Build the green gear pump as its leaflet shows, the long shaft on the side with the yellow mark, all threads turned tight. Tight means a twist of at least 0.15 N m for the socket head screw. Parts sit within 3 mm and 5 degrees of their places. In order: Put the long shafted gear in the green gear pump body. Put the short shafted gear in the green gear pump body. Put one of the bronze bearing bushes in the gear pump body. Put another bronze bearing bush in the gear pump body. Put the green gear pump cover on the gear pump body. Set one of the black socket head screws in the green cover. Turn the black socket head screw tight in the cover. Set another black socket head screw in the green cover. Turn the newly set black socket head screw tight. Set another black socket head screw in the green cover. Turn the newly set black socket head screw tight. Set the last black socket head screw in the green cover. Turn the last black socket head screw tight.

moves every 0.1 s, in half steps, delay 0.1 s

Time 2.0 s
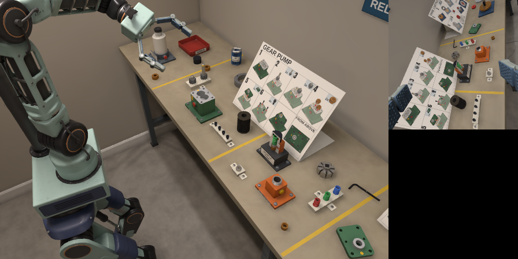C546 R479630462579549463444534425138e390573410

hold
R500502503
R503506514497494503500
R509514534492486509500
R513526555486478514500
R517538578483470517500
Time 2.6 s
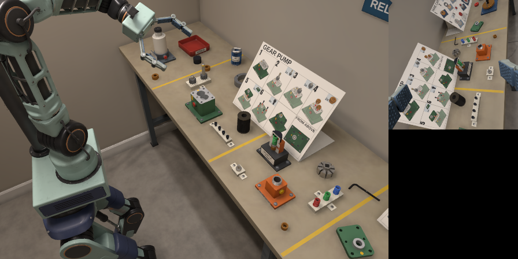C546 R480631465579550466446530421138e391573412

R520548597479462521500
R523562614475454526500
R524576627473446527500e552514564
R520586634473440527500e564520560
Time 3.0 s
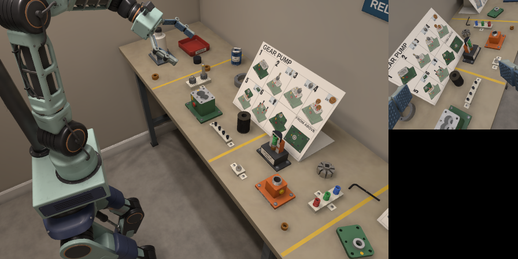C546 R485644490577560480472505404138e401576428

R520596637476434530500e571528559
R515600643481430529500e574534556
R510598641486430526500e580540550
R509594634493430524500e584544540
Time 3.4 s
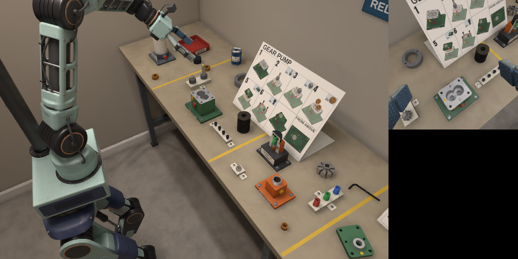C546 R489662516568573500514486402138e413581438

R510584627499432521500e585548530
R511568614507438515500e581550520
R513552602511444511500e577550510
R517538586516452507500e569548503
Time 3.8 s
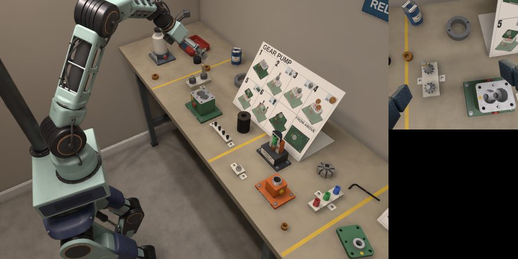C546 R491681544549583526561489422138e432592447

R519524572517460503500e561544498
R521514556516468501500
R520508542514478500500
R517504528513486498500
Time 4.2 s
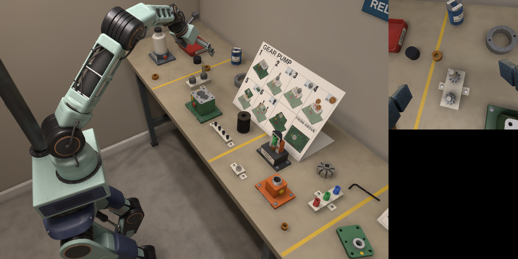C546 R496688561534580549583498445138e448604447

R510500515507492498500
hold
hold
hold
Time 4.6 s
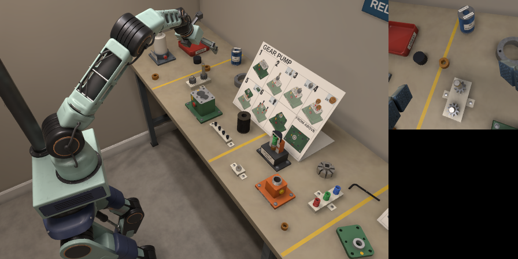C546 R497688564532578553586500449138e450606447

R500510500500500500486
R499520501500500500463
R500530503
R500534503501500499460
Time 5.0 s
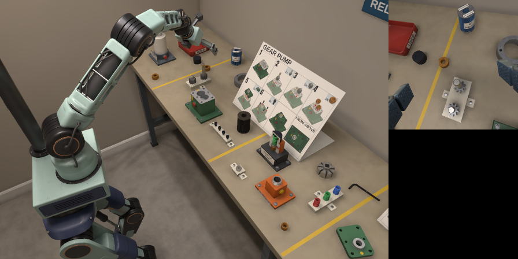C546 R497691564532578554586500449124e450607448

R499538504501500499461
R499540504500500500460
R500540503500500500467
R500536503500500500460
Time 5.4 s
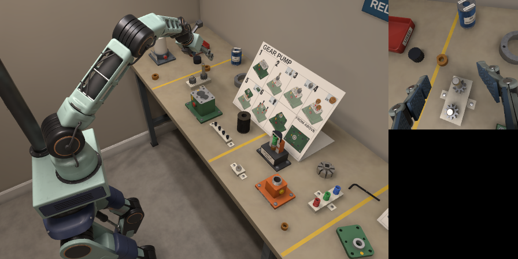C546 R497699565532578554586500449067e450610451

R499536501500502500473
R499538504500502500487
R500538503
R501536501
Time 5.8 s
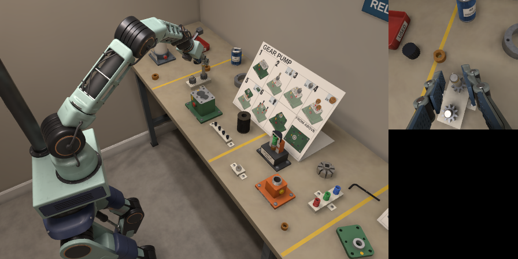C546 R497707566533578554586500449032e450612454

R500530500
R499524499
R500512500
R500504500
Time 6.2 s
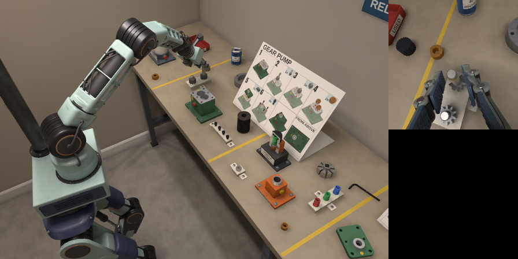C546 R497713566533578554586500448032e450614457

hold
R500498500500500500468
R500498500
hold
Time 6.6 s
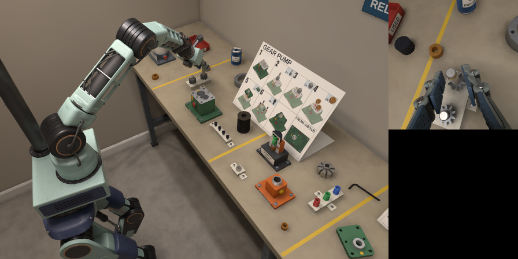C546 R497714566533578554586500448027e450614457

hold
hold
hold
hold
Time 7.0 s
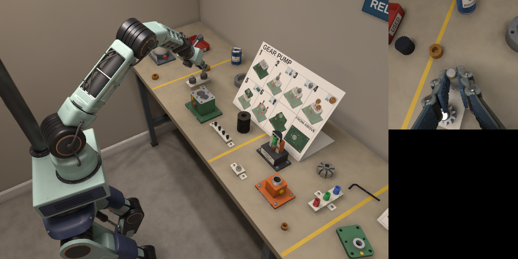C546 R497714566533578554586500448015e450614457

hold
R500490500
R500482500
R500472500
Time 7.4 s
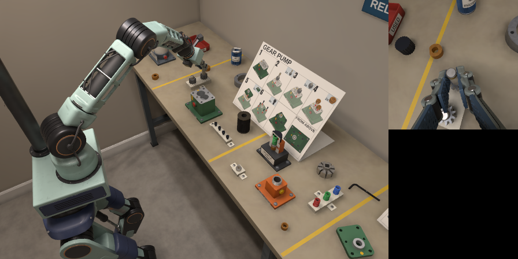C546 R497712566533578554586500448015e450614456

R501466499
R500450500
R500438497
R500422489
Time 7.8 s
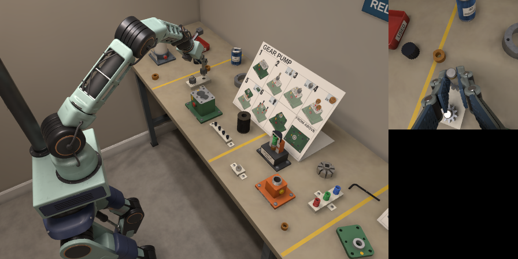C546 R497704566533578554586500448015e450611454

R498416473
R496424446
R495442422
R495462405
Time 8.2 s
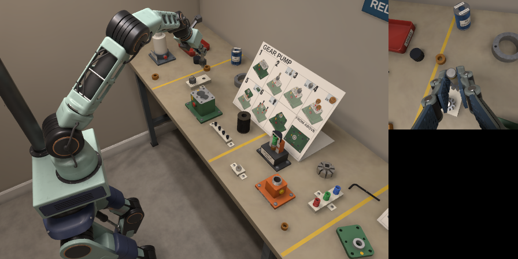C546 R497688557533578554586500448015e448603444

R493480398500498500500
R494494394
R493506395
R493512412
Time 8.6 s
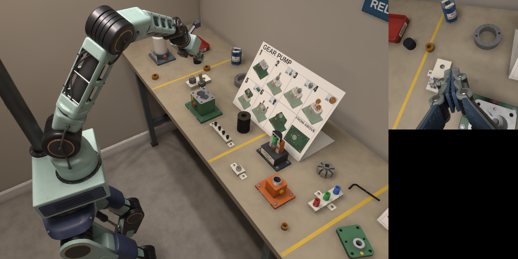C546 R495683535533577555586499449000e442591426

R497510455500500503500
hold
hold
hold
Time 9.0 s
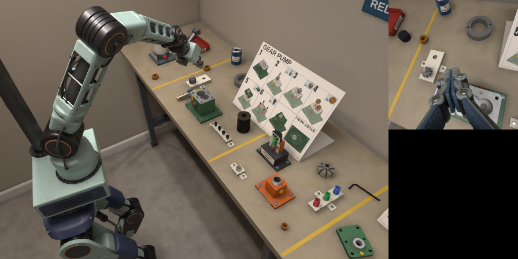C546 R495685526532577555586500449000e440588418

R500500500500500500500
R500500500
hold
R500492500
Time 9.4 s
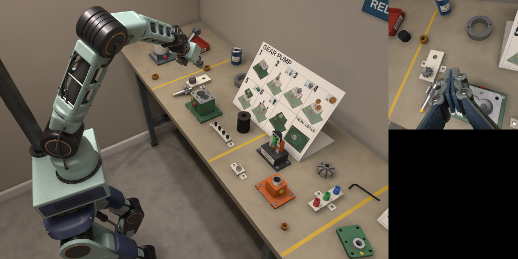C546 R495685526532577555586500449000e440588418

R500482500499504501510
R494480503493518504507
R487484507490532507540
R480488512487544510540
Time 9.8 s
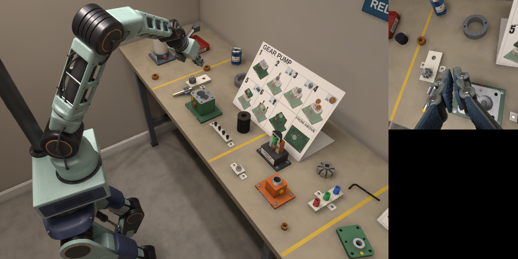C546 R493681527536580547579501439004e435586422

R478492512485552513500
R476496513485554516500
R475498514486554517500
R472500514490554519500
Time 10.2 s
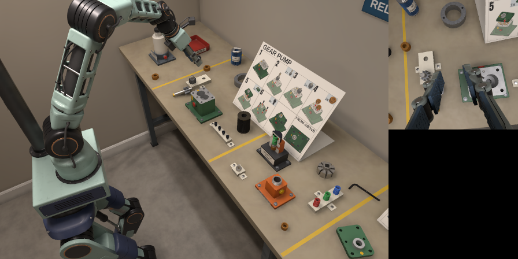C546 R488680530540589523548500412044e431587436

R472500514492554520500
R475500514493554521500
R473502516495554520500
R472502514497554520500
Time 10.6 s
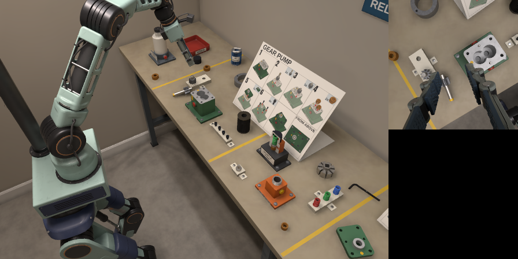C546 R482679533531595503508501400044e434595449

R472502514500554520500
R475506514502554521500
R475512514505554521500
R478516514507552521500
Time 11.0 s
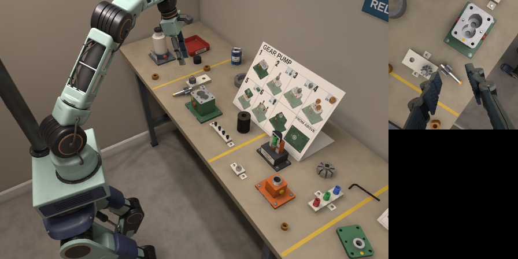C546 R476681536515599495467500406044e436602457

R479518513509552520500
R480522512512554517500
R482524510513556515500
R485524510514554517500
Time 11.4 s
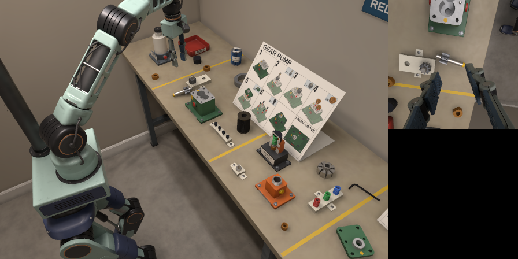C546 R472685539502600499436501423044e438604459

R487526510516554515500
R490528507517554511500
R492526506519552510500
R492528506520554508500
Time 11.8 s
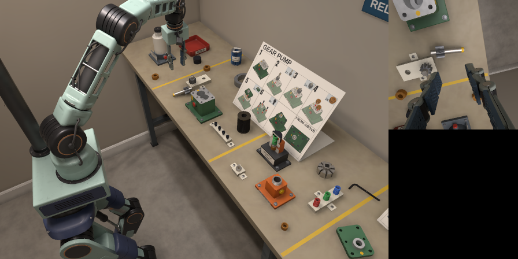C546 R469692541494599515408500460044e439600453

R494528506521554507500
R493528504521554504500
R496528504521554501500
R496530504520554500500
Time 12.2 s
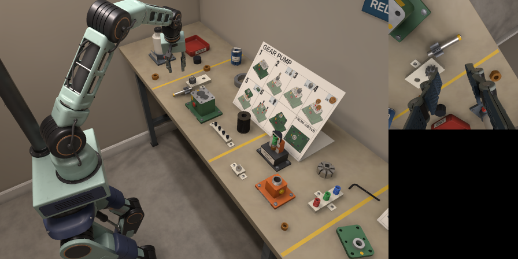C546 R468698542501595532400500501044e435594447

R497530503521554498500
R500530503520552494500
R499530501518554493500
R497526503517548491500
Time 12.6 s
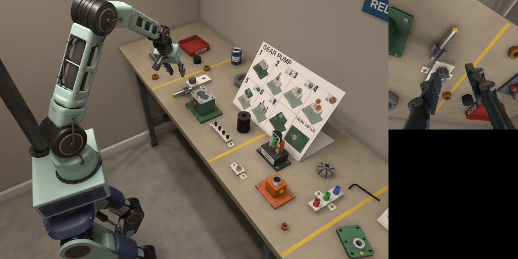C546 R468704542516589542407500536044e427591448

R500522503514542491500
R503522500511538491500
R500522500510536490500
R500518500510536490500
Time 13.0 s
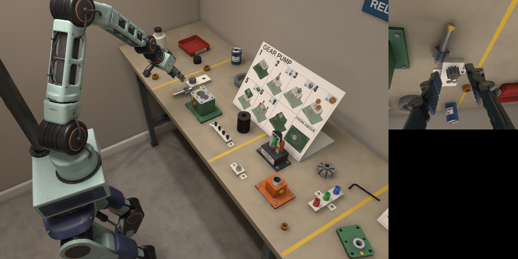C546 R467710543537582543425500566044e405591462

R501518501510538490500
R503522500508540486500
R504526499508546483500
R501524501508548483500
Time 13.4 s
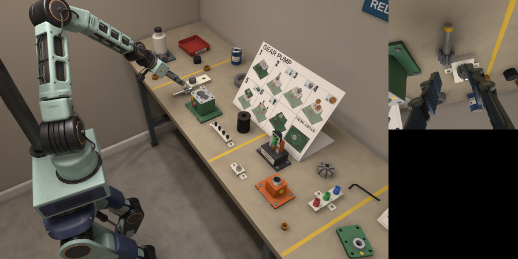C546 R468715543556575534448500586044e379603476

R501524501507546482500
R500524500505532486500
R500524500501516493500
R503520497500506497500
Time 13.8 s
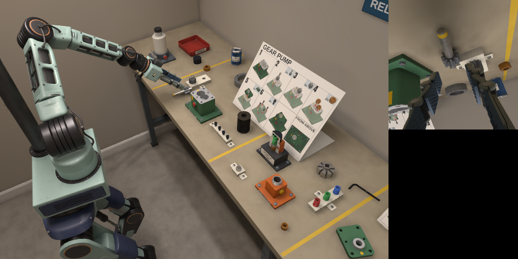C546 R468720543570568522471500596044e360623484

R501510499
hold
hold
R500502500500500500495
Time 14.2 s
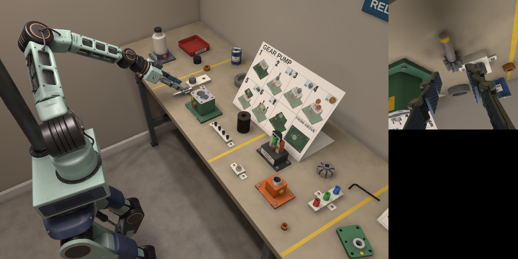C546 R468721543570568521471500596044e359625485

R500508500
R500516503500500500489
R500528503
R500534503499500501500
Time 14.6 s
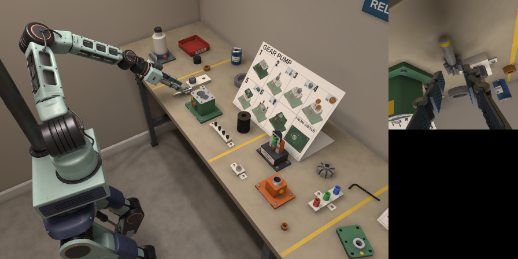C546 R468724543570568521471500596032e359627486

R500534503
R500530500
R500524500
R500518500
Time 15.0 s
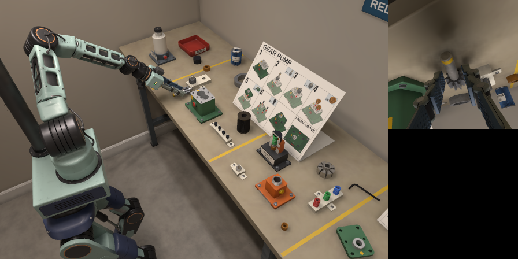C546 R468730543570568521471500596032e360631488

R500510500
R499506499500500500500
hold
R499506499500500500468
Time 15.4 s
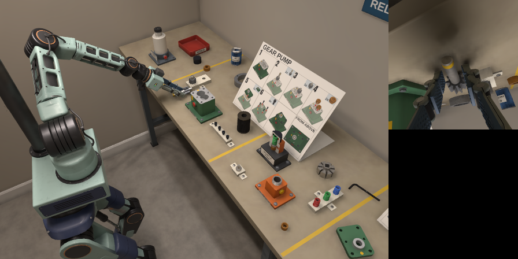C546 R468732543570568521471500596032e360633489

hold
hold
hold
R500504503500500503500
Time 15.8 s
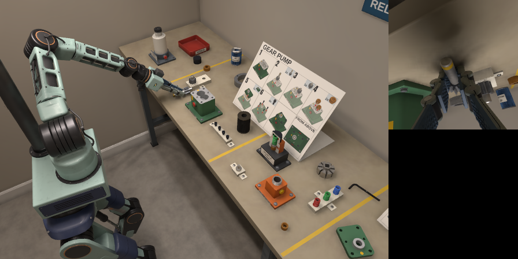C546 R468732543571568521471501596015e359633488

hold
hold
hold
R499492501
R499480501
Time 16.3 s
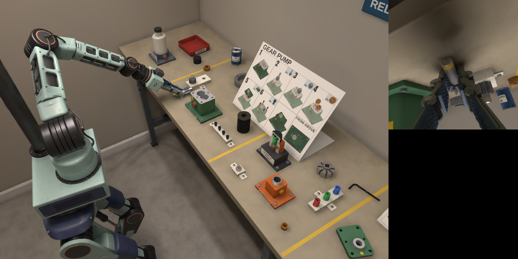C546 R468732543570568521472500596015e359632488

R501462501
R501452499e505462486
R500452500500498500500
R500456500499494501500
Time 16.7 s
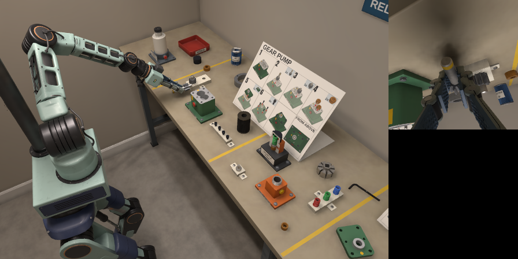C546 R468724543570569521471500596015e361624485

R500466500497480509500
R500476500495466514500
R500478500490458519500
R496476501489454520500
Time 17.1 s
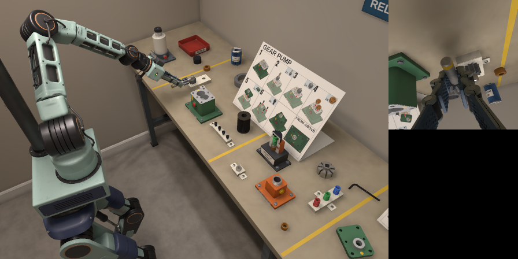C546 R468718543562573529458500591015e371611481

R497472503488454519500
R500472500487458516500e631444429
R499474501489458514500e618464431
R500474500486456514500
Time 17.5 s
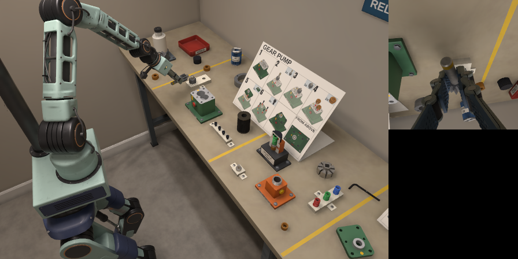C546 R468712543538584539428501569015e406592463

R500472497485454513500
R501470496482452513500
R501470496480450512500
R503474494477448509500
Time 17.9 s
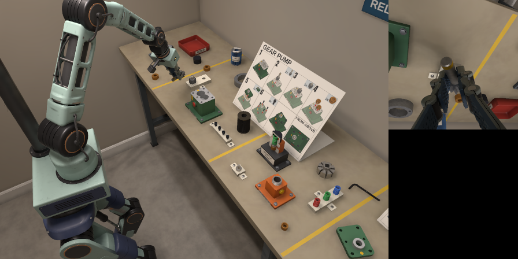C546 R468707542519591537410501544015e422591454

R504476493477448506500
R506474491477448503500
R508476489476448502500
R510478487476450499500
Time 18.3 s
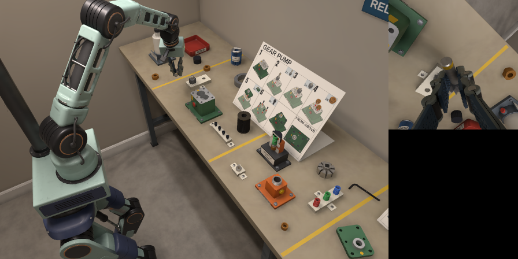C546 R469700540501598522400501501015e434597454

R511478486477450497500
R511480483479450493500
R514482483479448490500
R515484481479448490500
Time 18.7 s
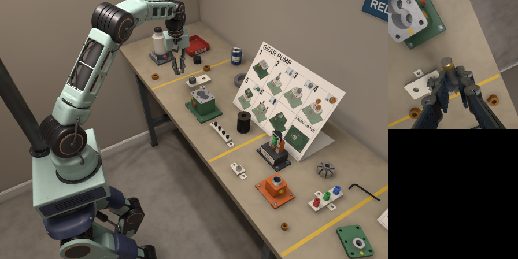C546 R471696537498600506405500467015e436602457

R517486480479448488500
R518488479481450485500
R518490479483450483500
R520492480484448482500
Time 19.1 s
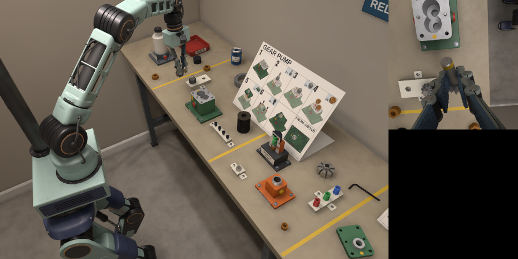C546 R475693533508599491425500433015e435604461

R521496479486448480500
R518496479490450479500
R518496479491450477500
R520496477494450477500
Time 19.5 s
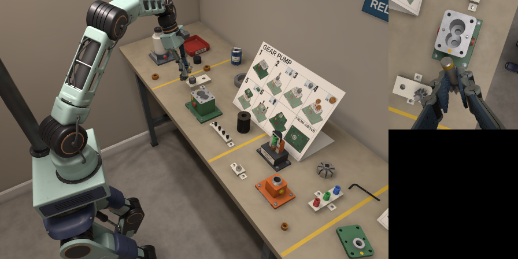C546 R480693528528595487457500410015e431599459

R521498479494448477500
R521498479497450477500
R520500480498450476500
R521498479501450476500
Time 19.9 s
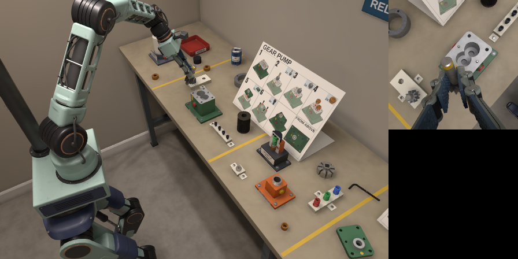C546 R485692523550587500499500400015e423589449

R520498480504450476500
R520498480505450477500
R518500481507450479500
R514500486508460483500
